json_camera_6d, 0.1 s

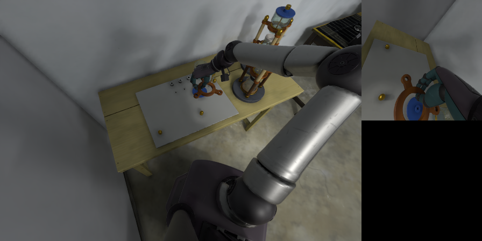R 92 -171 756, 0 45 89, -99 -13 6, 9, tips 15 33 125, 24 57 126, 6 58 125, -10 42 56, -22 42 51. Camera 750, 0 -45 -89
{"arm": {"position": [0.092, -0.171, 0.756], "rotation": [-0.142, 0.885, -0.444, -0.990, -0.129, 0.060], "gripper": 0.009, "thumb": [0.015, 0.033, 0.125], "index": [0.024, 0.057, 0.126], "middle": [0.006, 0.058, 0.125], "ring": [-0.010, 0.042, 0.056], "little": [-0.022, 0.042, 0.051]}}

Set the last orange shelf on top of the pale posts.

{"arm": {"position": [0.135, -0.206, 0.725], "rotation": [-0.345, 0.839, -0.422, -0.939, -0.309, 0.152], "gripper": 0.000, "thumb": [0.016, 0.050, 0.120], "index": [0.022, 0.048, 0.122], "middle": [0.005, 0.051, 0.122], "ring": [-0.011, 0.042, 0.056], "little": [-0.021, 0.041, 0.051]}}
